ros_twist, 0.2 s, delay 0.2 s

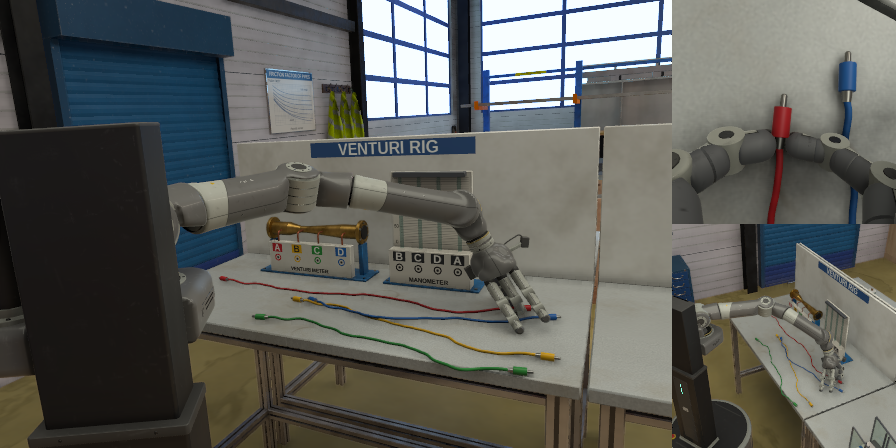R 313 -786 9, -12 -46 -88, -99 14 6, 7, tips 0 -19 158, 30 114 166, 0 12 160, -30 123 159. Base. Camera -824 -316 479, 98 -4 -20, -5 -100 -6

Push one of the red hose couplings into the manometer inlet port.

twist: {linear: {x: 0.016, y: 0.044, z: 0.113}, angular: {x: 0.00, y: 0.00, z: 0.46}}
gripper: {position: 0.000}
thumb: {thumb_x: 0.000, thumb_y: -0.028, thumb_z: 0.021}
index: {index_x: 0.000, index_y: -0.015, index_z: 0.012}
middle: {middle_x: 0.000, middle_y: 0.042, middle_z: 0.038}
ring: {ring_x: 0.000, ring_y: -0.025, ring_z: 0.017}
cmd_vel: {linear: {x: 0.000, y: 0.000}, angular: {z: 0.00}}
